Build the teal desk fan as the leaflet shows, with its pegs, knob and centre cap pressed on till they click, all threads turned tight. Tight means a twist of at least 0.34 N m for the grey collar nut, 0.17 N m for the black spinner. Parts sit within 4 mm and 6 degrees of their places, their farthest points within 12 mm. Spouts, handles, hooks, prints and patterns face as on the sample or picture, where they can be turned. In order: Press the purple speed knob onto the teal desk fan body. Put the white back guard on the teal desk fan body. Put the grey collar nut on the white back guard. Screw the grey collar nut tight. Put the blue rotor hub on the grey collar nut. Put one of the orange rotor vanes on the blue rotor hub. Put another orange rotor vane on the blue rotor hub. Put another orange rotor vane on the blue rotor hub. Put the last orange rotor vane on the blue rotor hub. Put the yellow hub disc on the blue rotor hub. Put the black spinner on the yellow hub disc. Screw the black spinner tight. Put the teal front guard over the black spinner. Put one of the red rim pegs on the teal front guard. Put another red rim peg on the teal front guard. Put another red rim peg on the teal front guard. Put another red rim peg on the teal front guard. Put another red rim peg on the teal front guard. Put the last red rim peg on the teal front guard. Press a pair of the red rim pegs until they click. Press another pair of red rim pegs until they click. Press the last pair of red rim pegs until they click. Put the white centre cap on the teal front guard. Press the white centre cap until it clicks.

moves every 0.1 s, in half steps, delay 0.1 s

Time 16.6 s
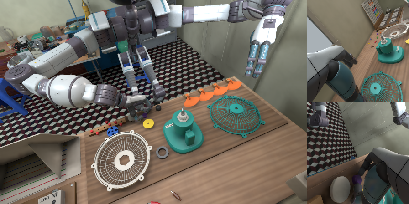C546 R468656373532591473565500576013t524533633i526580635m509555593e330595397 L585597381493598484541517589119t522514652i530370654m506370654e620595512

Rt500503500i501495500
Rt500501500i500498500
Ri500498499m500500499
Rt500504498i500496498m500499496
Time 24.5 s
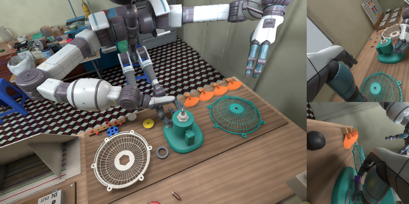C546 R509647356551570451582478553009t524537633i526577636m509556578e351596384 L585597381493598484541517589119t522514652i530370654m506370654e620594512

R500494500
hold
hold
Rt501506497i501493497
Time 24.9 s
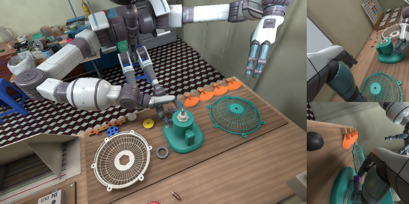C546 R509646356551570451582478553009t525536633i526576636m509556578e351595384 L585597381493598484541517589119t522514652i530370654m506370654e620594512

R500500500t501504498i501495498
R500500500498500496500i500496498m500499502
R498500498493500487500t500503499i501496498
R498502496493500487500m500499503
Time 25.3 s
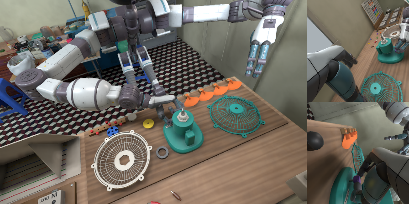C546 R509646356552569450581477553009t526536633i526576636m509556579e351596385 L585597381492598484541517589119t522514652i530370654m506370654e620594512

R498508496495500491500t500504499
R502510498
R502518500
R502518502
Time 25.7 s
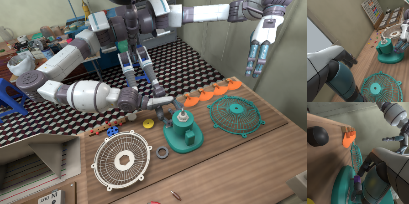C546 R509646355556564448580474554009t525536633i527576636m509555581e349599386 L585597381493598484541517589119t522514652i530370654m506370654e620594512

R500516500t501505498i501494498m500500499
Rt501506498i501492497m500501498
hold
Rt501507497i501491496
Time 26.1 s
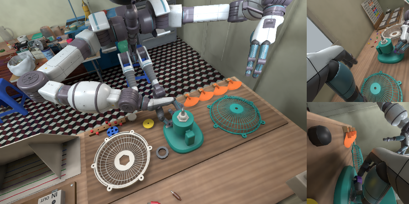C546 R509648355556564448580474554010t524536633i526578636m509556580e349599385 L585597381493598484541517589119t522514652i530370654m506370654e620594512

R500508500m500500499
R500514500e502498498
R500520500
R498528500
R498534500
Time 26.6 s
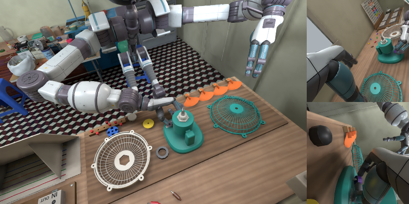C546 R509648355556564448580474554010t523536633i526578636m509556579e349599385 L585597381493598484541518589119t522514652i530370654m506370654e620595512

R500536498
R502532498
hold
R504528496502500500500
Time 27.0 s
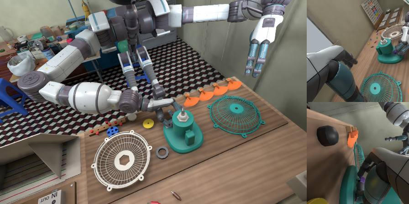C546 R508651356555564447580475554007t519539630i526578637m509556579e349600385 L585596381493598484542518589119t522514652i530370654m506370654e620595512

R504526496
hold
hold
R504532496
R504536496
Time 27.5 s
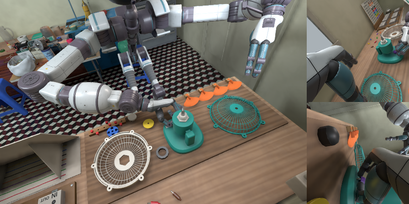C546 R508651356555564447581476554007t519539630i526579637m509556579e349601386 L585596381493598484541518589119t522514652i530370654m506370654e620595512

R504542496
R506548497
hold
hold
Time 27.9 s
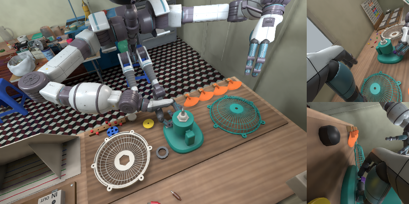C546 R508651355555564446581475554007t519540629i526579637m509556579e349601386 L585596382493598484542518589119t522514652i530370654m506370654e620595512

hold
R506536497
R506526497
R506514497e506494497
R506504499
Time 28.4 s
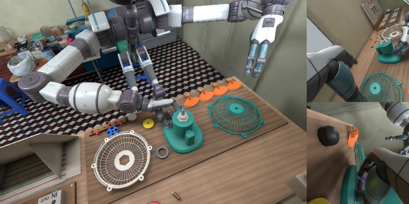C546 R508651355555565447581475553007t519540630i526579637m509556579e349601386 L585597381493598484541518589119t522514652i530370654m506370654e620595512

R506502499
hold
Rt503505500i502490496
hold
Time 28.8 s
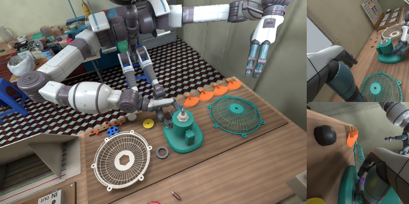C546 R509650355555565447581475554008t522538631i526578637m509556579e350599385 L585597381493598484541517589119t522514652i530370654m506370654e620595512

R502510498
hold
hold
Rt501503499i501495498
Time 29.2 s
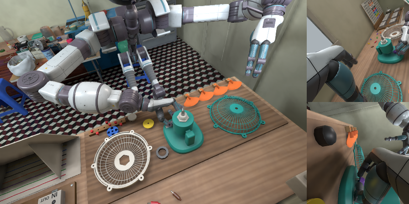C546 R509650355555565447581475554008t522538632i527577637m509556579e349599385 L585597381493598484541518589119t522514652i530370654m506370654e620595512

R502508498t500499500i500499500
R502506498i500501500
R502502498
R502494498t501498501i500502500
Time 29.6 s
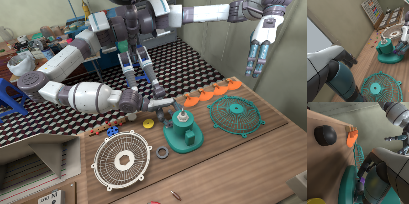C546 R509650355555565447581475554008t521538631i527578637m509556579e349599385 L585597381493598484541517589119t522514652i530370654m506370654e620595512

R502482500t501497501
R500466504t500494501i499505500m500500501
R497452510t501491501i499509499m500499506
R489442531m500498509
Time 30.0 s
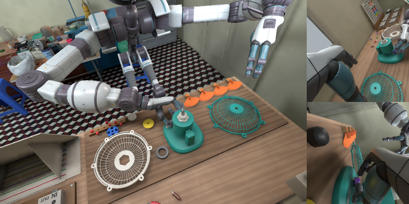C546 R509646355555565448580475554015t522533632i526581637m509556579e349598385 L585597381492598484541517589119t522514652i530370654m506370654e620595512

R482440550t502497501i499505499m500498509e474476513
R480452552i499501499m500500507e470480515
R486468539m500501505e481488510
R494486519e489496505
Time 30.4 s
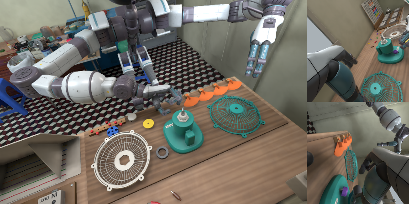C546 R506635364556565447580475554021t524529633i525588636m509554590e345594388 L585597381492598484542518589119t522514652i530370654m506370654e620594512

Rm500500502e496500502
hold
R500502500
hold
